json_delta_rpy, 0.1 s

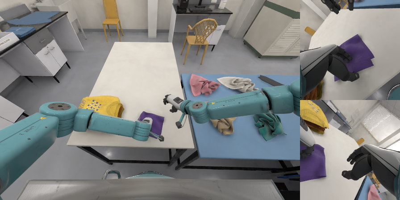R 480 -108 922, 30 11 -95, 80 51 31, 36, tips 15 21 124, 21 72 125, 4 72 125. L 374 11 820, -10 1 -99, -99 10 11, 50, tips 15 -14 124, 21 -79 125, 4 -79 125. Base. Head 0 52. Camera 116 0 1447, 62 0 -79, 0 -100 0

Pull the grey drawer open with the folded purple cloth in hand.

{"left": {"position": {"x": -3.6, "y": -4.0, "z": 0.0}, "rotation": {"roll": -0.1, "pitch": -0.1, "yaw": 1.2}, "grip": 0.51}}
